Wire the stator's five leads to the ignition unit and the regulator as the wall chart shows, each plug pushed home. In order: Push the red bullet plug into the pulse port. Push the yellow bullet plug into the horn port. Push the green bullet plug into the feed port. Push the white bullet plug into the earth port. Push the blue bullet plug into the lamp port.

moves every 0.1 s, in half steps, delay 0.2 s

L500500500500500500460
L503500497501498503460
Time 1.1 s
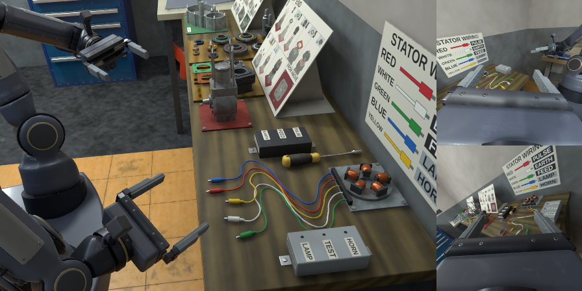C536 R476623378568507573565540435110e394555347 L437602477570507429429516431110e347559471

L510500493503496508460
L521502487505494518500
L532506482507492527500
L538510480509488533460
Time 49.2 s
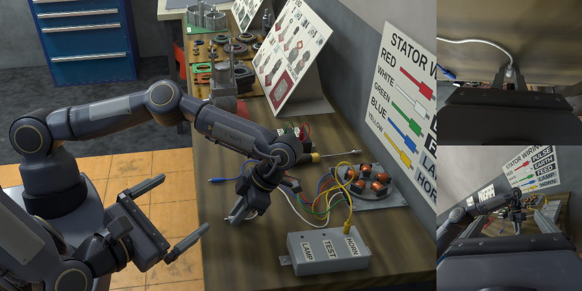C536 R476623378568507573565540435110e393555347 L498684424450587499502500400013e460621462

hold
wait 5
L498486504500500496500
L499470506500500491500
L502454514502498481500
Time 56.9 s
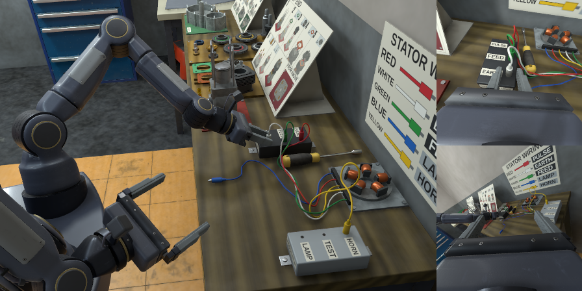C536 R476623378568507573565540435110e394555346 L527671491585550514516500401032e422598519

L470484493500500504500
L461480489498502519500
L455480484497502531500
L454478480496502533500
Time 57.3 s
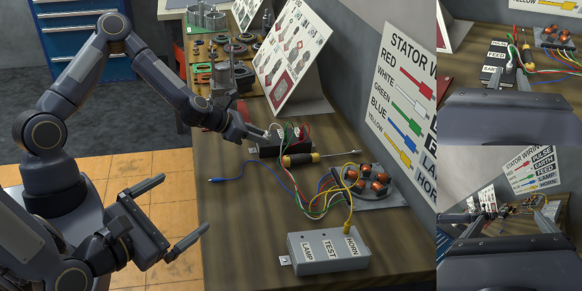C536 R476623378568507573565540435110e394555346 L522669490582556513515501401032e419591516

L455478478496500533500e478436446
L456482476496500533500
L453488472494502537500
L453492468495502540500
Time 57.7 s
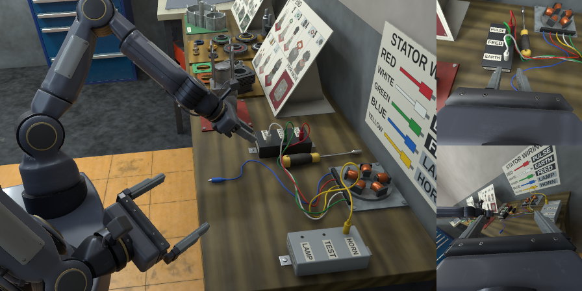C536 R476623378568507573565540435110e393555347 L513665486566574511514502401032e414577505

L454496466495502540500
L457498463494502537500
L459500464494502537500
L461504465494502537500
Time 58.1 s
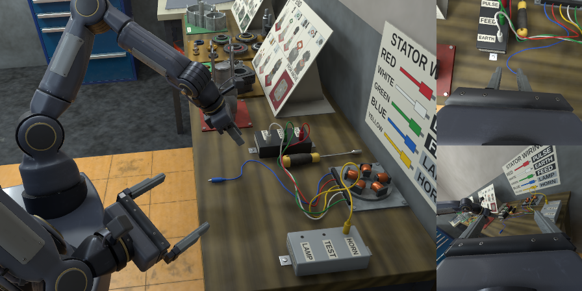C536 R476623378568507573565540435110e393555347 L505664480546588508512503401032e414576504

L463506466494502537500
L467508466496502538500e540526498
L471510467497502536500
L472514470496502538500
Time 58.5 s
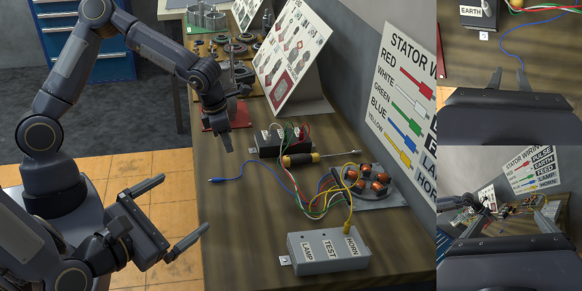C536 R476623378568507573565540435110e393555347 L497664473521598504510502401032e418579504

L474516471494502537500
L476518474494502537500
L480520476497502536500
L483524479497502536500
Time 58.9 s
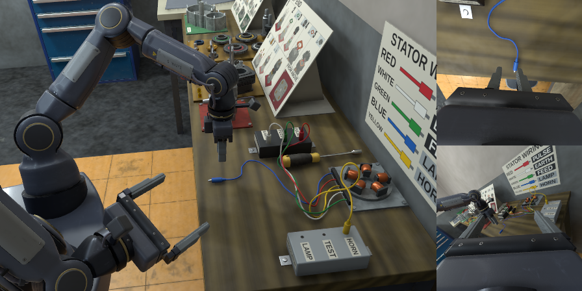C536 R476623378568507573565540435110e394555347 L491668466489599500508501400032e431587501

L484526482494502537500
L489528486495502535500
L491528491496502533500
L494522495498500525500
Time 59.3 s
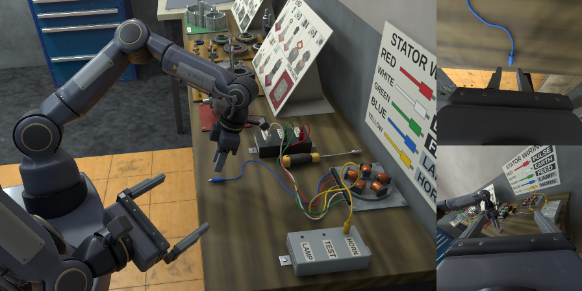C536 R476623378568507573565540435110e394555347 L488673462466594498506500400032e439595497

L496514498499500517500
L497506501
hold
L498500499500500500500
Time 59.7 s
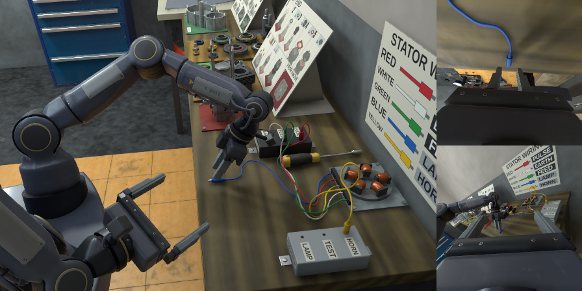C536 R476623378568507573565540435110e393555347 L487678461450587497505500400032e447605493

hold
hold
L499506502
L499514502
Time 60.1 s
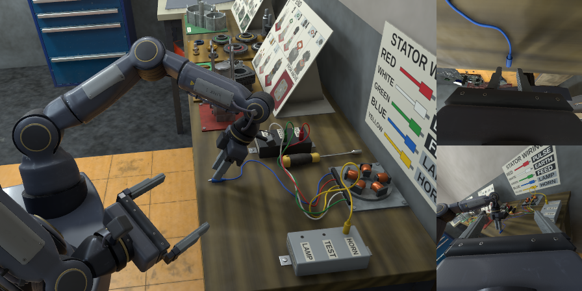C536 R476623378568507573565540435110e393555347 L487678461450587497505500400032e447605493

L497522501
L497526501
L497522501
L497516501
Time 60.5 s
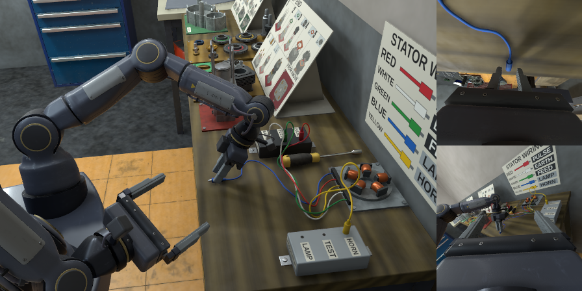C536 R476623378568507573565540435110e394555347 L487681461450587497505500400032e448606493

L497508501
hold
hold
L500498500500500500468
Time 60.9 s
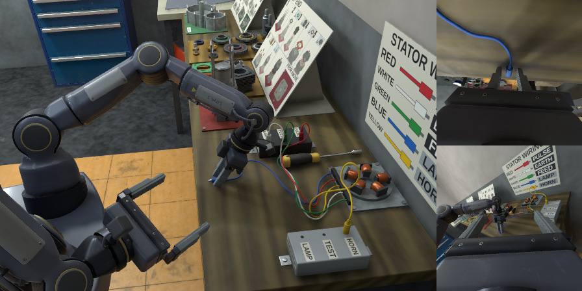C536 R476623378568507573565540435110e394555347 L487685461450587497505500400032e449608493

hold
hold
hold
hold
hold
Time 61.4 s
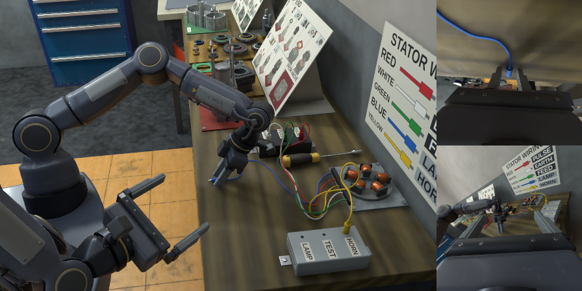C536 R476623378568507573565540435110e394555347 L488685461450587497505500400027e449608493

hold
hold
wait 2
L498484499500500496500
L499468497500502491500
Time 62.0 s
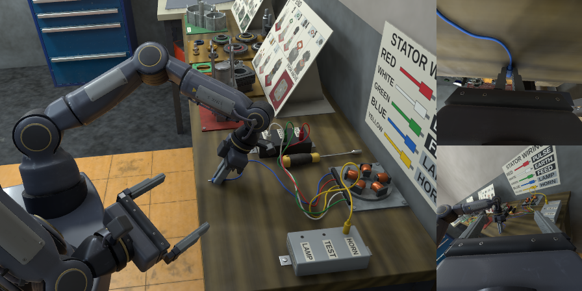C536 R476623378568507573565540435110e394555347 L487685461450587497505500400012e449608493

L505454489498504479500
L513446480496504470500
L522444470496504465500
L530450463497504463500
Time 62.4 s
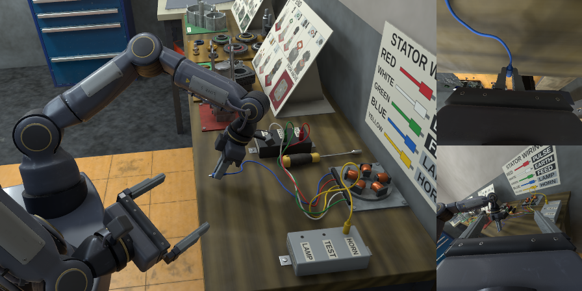C536 R476623378568507573565540435110e394555347 L489676459463593497503498400012e444599495

L536454453497506462500
L542460446497506463500
L546466442497506463500
L550470437497504463500
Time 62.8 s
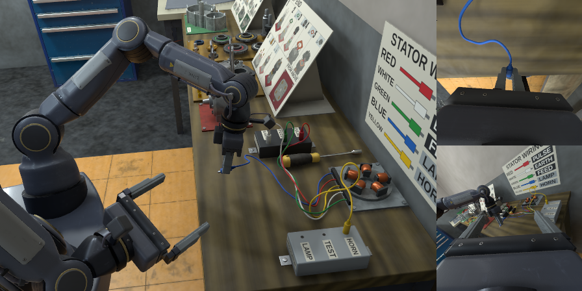C536 R476623378568507573565540435110e394555346 L496667451486599496499496400012e439592494

L552476433497504463500
L555480430497506463500
L555484430497506463500
L555488430497504463500
